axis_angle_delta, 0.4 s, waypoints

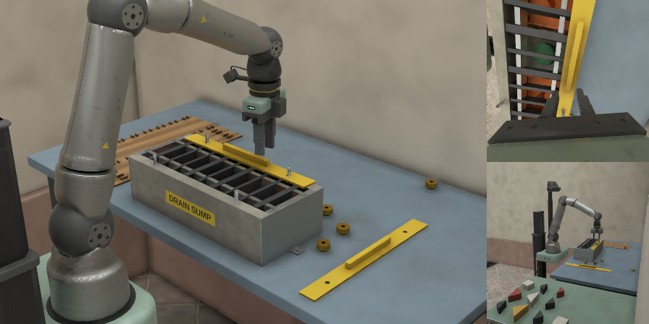R 495 -13 156, 0 0 -100, 96 27 0, 34. Base. Camera -528 -1011 777, 63 65 -42, 72 -70 -2

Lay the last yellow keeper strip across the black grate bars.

position: 0.3 -10.4 0.0; rotation: 0.01 0.00 1.00 27.6
base: 0.0 0.0 0.0
